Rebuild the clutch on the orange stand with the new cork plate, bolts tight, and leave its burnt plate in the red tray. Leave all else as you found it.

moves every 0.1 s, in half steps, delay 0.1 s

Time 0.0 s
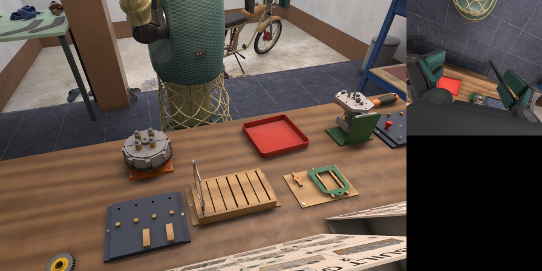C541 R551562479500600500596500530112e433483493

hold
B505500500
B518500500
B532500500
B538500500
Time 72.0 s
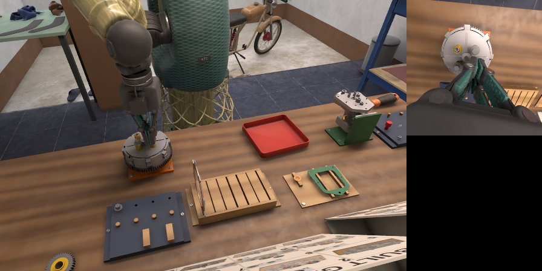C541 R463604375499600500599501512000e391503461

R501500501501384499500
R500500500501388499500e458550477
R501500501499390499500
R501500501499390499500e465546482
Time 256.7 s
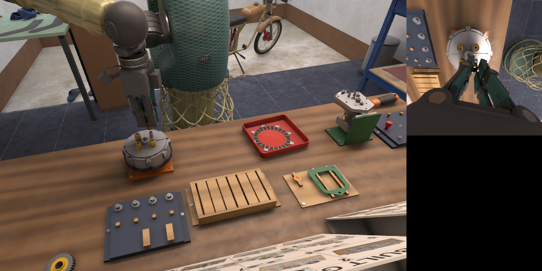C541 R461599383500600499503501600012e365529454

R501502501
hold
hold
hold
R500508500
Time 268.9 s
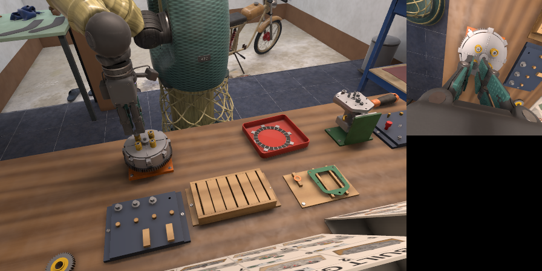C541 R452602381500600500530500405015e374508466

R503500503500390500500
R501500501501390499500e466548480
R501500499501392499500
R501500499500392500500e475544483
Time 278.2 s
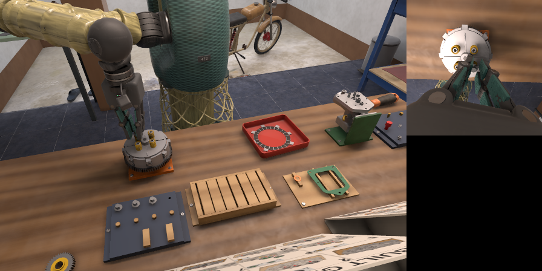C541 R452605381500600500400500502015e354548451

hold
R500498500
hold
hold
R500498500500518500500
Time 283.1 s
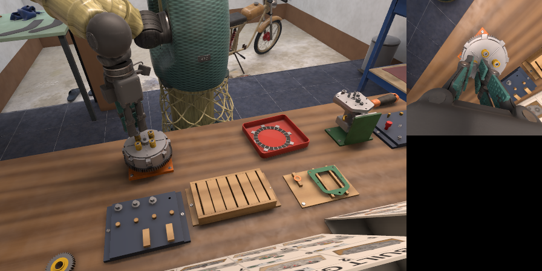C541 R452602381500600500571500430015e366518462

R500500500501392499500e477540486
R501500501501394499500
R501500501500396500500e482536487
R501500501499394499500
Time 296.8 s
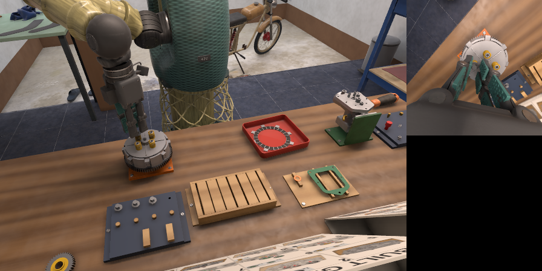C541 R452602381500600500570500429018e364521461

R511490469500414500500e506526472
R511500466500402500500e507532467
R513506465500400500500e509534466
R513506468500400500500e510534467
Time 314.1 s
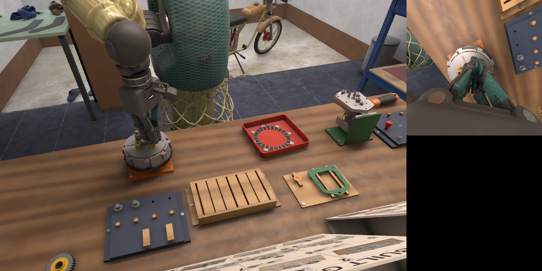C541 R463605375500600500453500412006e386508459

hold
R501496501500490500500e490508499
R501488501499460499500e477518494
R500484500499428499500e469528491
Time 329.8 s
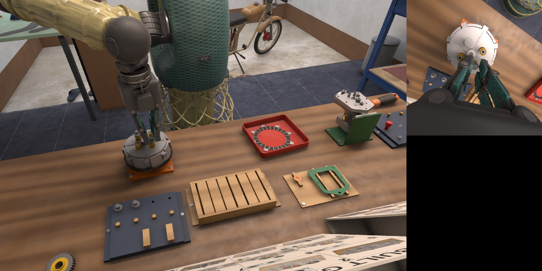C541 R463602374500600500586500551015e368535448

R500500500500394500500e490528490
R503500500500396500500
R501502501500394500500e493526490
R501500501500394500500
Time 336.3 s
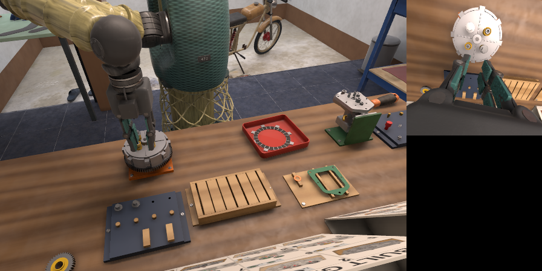C541 R461600364500600500599500516028e372535445

R496506473500404500500e501526484
R496506473500402500500e504526484
R497504475500402500500e504524484
R496504473499402499500e504526484
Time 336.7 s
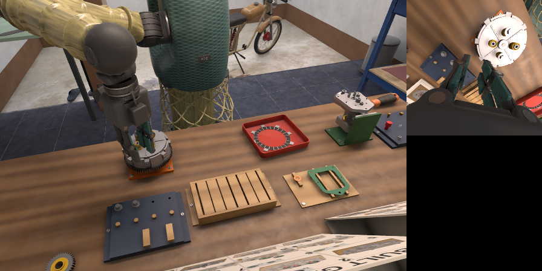C541 R460601357500600500562500578028e373540441

R496502473499404499500e504526484
R496504473499402501500e506524486
R496504473499402501500e509520486
R496504473500402500500e510518487
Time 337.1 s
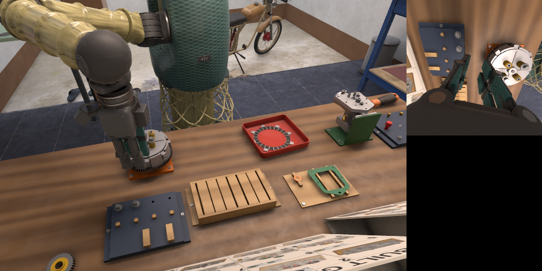C541 R459602351500600500494500600028e374546438

R496504473499404499500e509520486
R497504475499404499500e507520487
R496504473500402500500e510518487
R496504473499402501500e513516487
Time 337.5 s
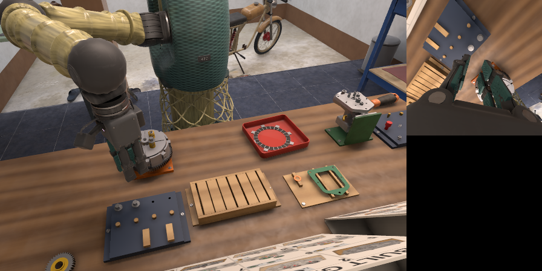C541 R458603345500600500429500570028e376550435

R497516475497406500500e507524487
R497538477499412499500e504530487
R497558483500434500500e501534487
R500564492499466501500
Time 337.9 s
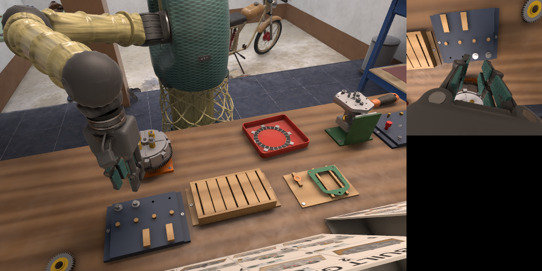C541 R457607340500600500400500507028e378555432

R500552500
R500526503
R501508501
hold
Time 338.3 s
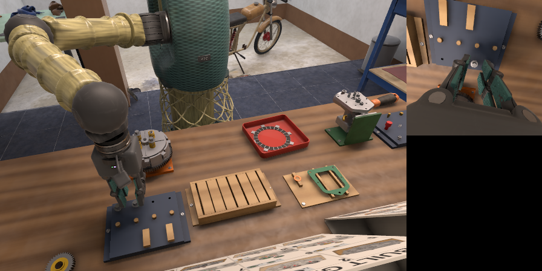C541 R457618339500600500400500492028e378560430

hold
hold
R499508501500500500487
R497518503
R499526501
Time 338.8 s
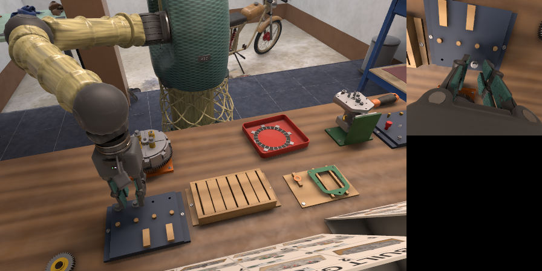C541 R457619339500600499400500492026e378560430

R500524500
R501514501
hold
hold
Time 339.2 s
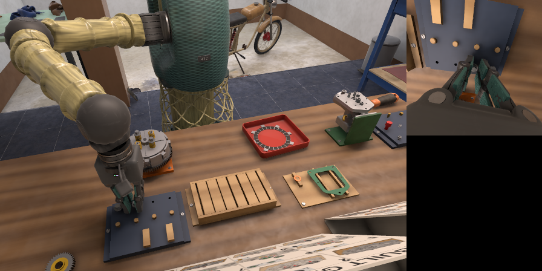C541 R456623339500600500400500492015e377562430

R501500501500500500485
hold
hold
hold
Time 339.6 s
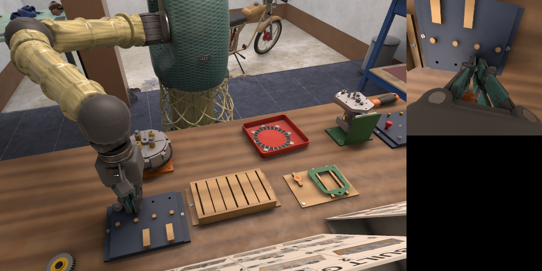C541 R456624339500600500400500492001e377562430

hold
hold
R500464500e501492501
R501432501e504480504
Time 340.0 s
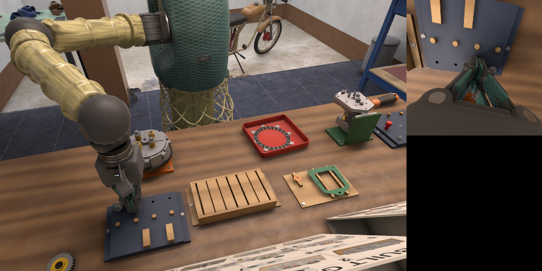C541 R456624339500600500400500492001e377562430

R501416504e508468506
R501422507e506468508
R499432533500492500500e484476516
R497444565500486500500
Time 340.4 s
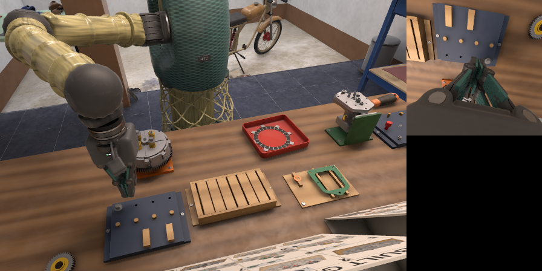C541 R456608339500600499400500492001e378556432

R494460588500482500500
R494474596503480500500
R494482596503478500500e445502535
R494484593503480500500e449508531
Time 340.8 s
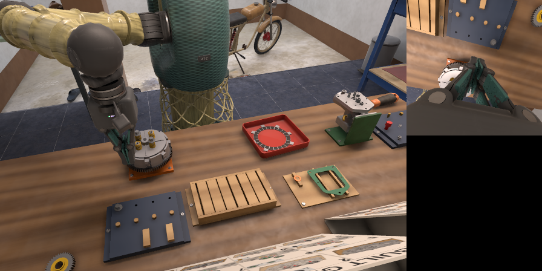C541 R455599356500600498402500480001e367552439

R496494575503484500500
R498504549503490500500
R501510524
R500506506503498500500
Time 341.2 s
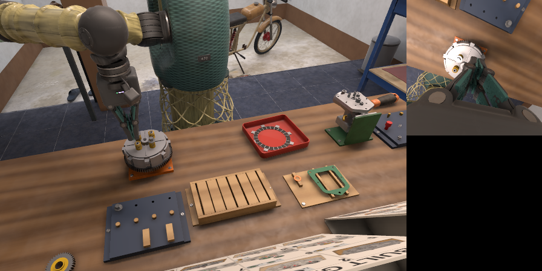C541 R454597372500600499405500468001e358554445

hold
R501500501
hold
hold
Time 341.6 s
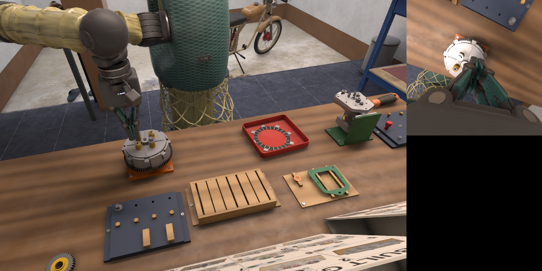C541 R454598373500600500405500468001e358554445

R503512500
R504522501
R504528501
R501526501
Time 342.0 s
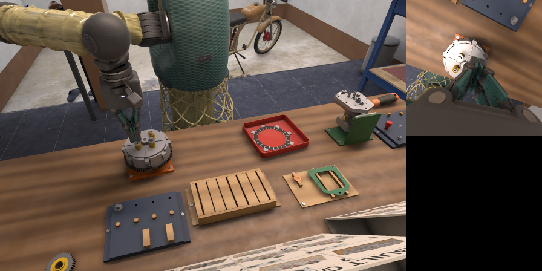C541 R454601373500600500405500468001e358554445

R501516501
R501506501
hold
hold
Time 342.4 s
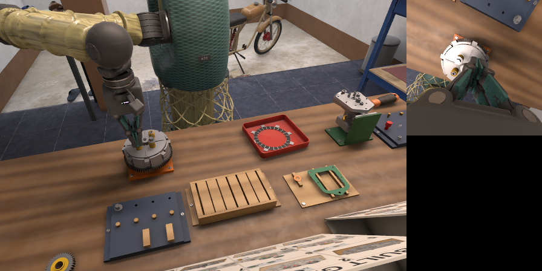C541 R454604373500600500405500468001e358555445

R500502500500516500500
R500500500500534500500e500502500
R500500500500554500500
R500500500500572500500
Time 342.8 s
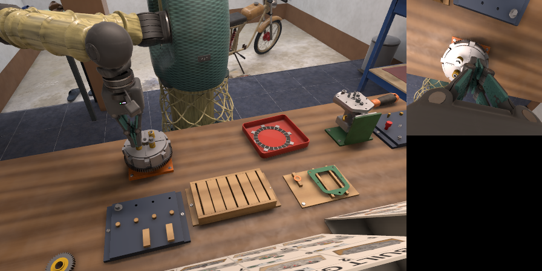C541 R454604373500600500401500484000e358555445

R500500500500588500500e500492503
R500500500499596501500
R500500500500602500500
R500500500501604501500e506484503
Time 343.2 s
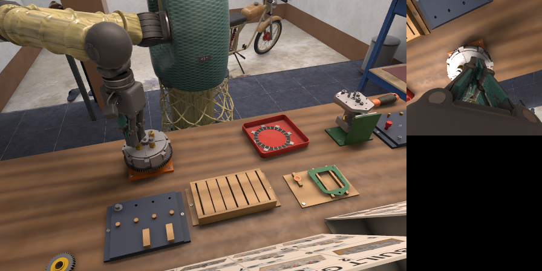C541 R454604373500600500413500549000e358553446

R500500500501604501500
R500500500501604501500e504484504
R501500501499604501500
R500500500500602503500e504486504
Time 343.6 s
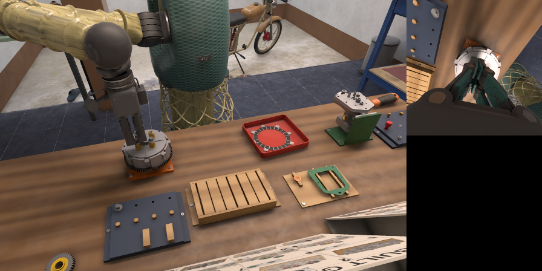C541 R454604373500600500473500596000e359550447

R500500500501602501500
R500502500500604500500e503484506
R500502500500604500500
R500502500501602501500e506480506
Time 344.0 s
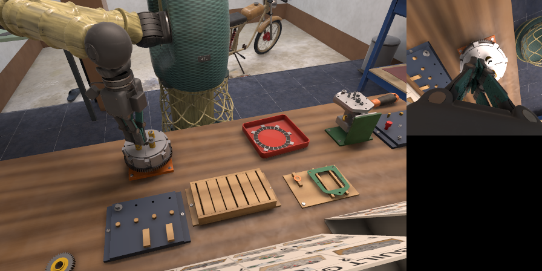C541 R454604373500600500549500587000e359546448

R500502500501602501500
R500502500501604501500e506480506
R499502501501604501500
R499502501501604501500e507480507
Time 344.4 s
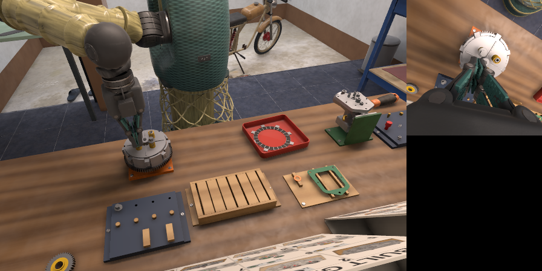C541 R454604373500600500596500528000e361541449

R500502500501604501500
R500502500501602501500e510478507
R500502500500602503500
R499502501501604501500e511474509
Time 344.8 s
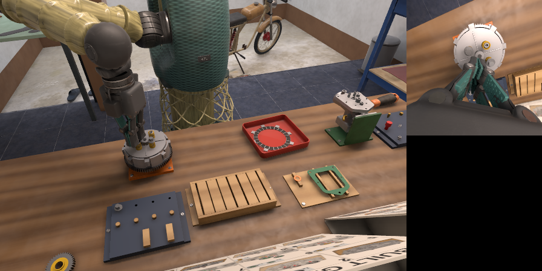C541 R454604373500600500588500453000e362536451

R499502501500606500500e508476509
R499502501500608500500
R500502500501608501500e518468510
R500502500501606501500
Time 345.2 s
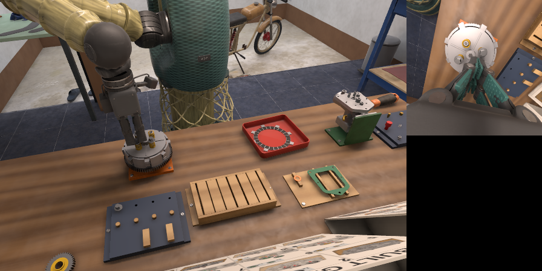C541 R454604373501600500527499404000e365530453

R500502500501594501500e517470509
R499502501501580501500
R499502501501560501500e513480507
R499502501499544501500
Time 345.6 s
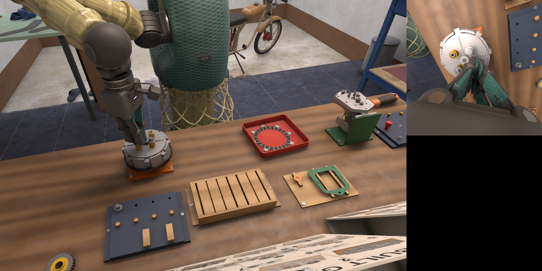C541 R454604373501600500462500408000e369523455

R499502501499524501500
R500502500501508501510
R500502500501500501509
hold
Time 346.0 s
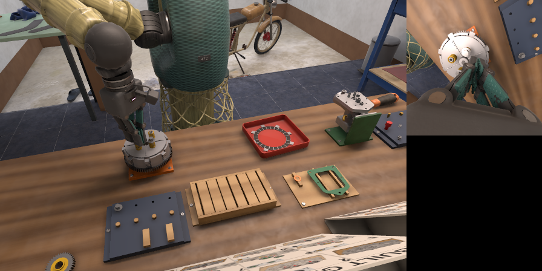C541 R454605373500600500448500415009e370521456

hold
R501498501500494500500
R501490501500466500500e489514497
R501484501500434500500e482524493
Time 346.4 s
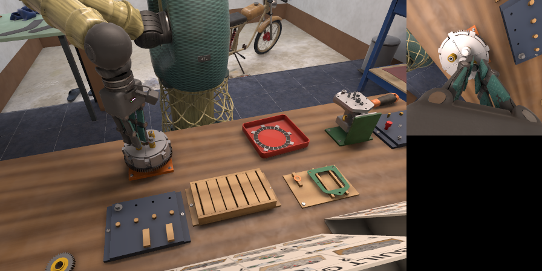C541 R454604373500600500452500412015e370521456

R500488500500412500500e482528490
R500496500500398500500e483532489
R501500501500394500500
R501500501500394500500e483532489
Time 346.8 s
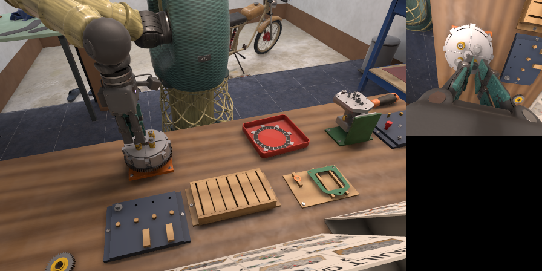C541 R454602373500600500518500402015e367527454

R503498500500394500500
R501500499500394500500e486532489
R501500501500394500500
R501500501500394500500e487530490
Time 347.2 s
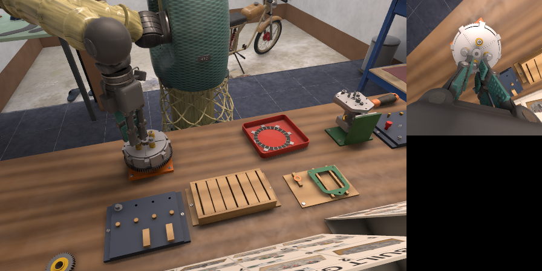C541 R454602373500600500583500445015e364534452

R501498501501394499500
R500500500500394500500e490526493
R500500500499394499500
R501500501500394500500e492526491
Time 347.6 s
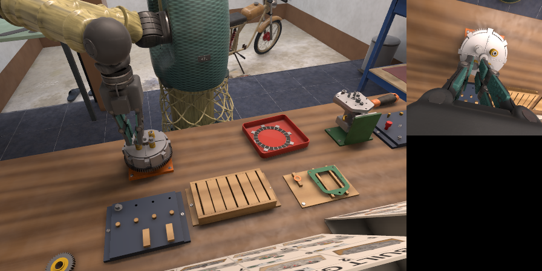C541 R454602373500600500598500522015e361539450

R501500501500394500500
R503502500500396500500
R501498501500398500500e496520493
R501498501500398500500
